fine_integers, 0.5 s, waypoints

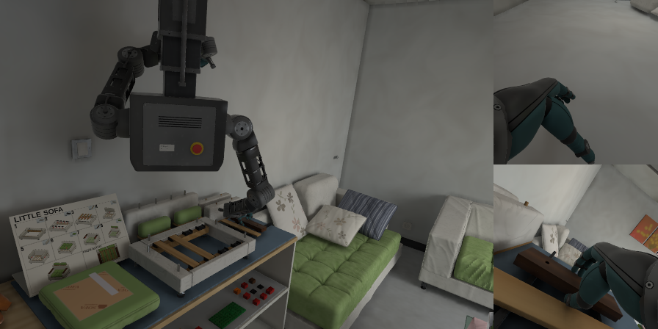R 454 -467 59, 29 -36 -89, 49 -74 45, 44, tips 15 19 124, 24 78 125, 6 78 126, -10 40 66. L 530 -138 911, 67 51 -54, -71 65 -27, 96, tips 15 12 123, 21 -106 124, 4 -106 125, -13 -107 122. Base. Camera -1219 129 864, 92 -31 -25, -30 -95 9
45440,-46694,5882,25732,7884,2422,4401,1522,1857,12419,2384,7750,12534,628,7766,12560,-988,3987,6613,52959,-13827,91148,-10107,18976,1891,9600,1505,1199,12309,2110,-10567,12423,398,-10620,12530,-1254,-10690,12154,0,0,0

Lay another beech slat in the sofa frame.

43893,-44467,7440,26545,8267,1965,4706,1515,1576,12431,2381,7743,12536,624,7749,12556,-990,3982,6617,52940,-13839,91160,-10108,18978,1890,9600,1503,1198,12309,2112,-10566,12424,398,-10619,12530,-1257,-10691,12154,-3,4,0
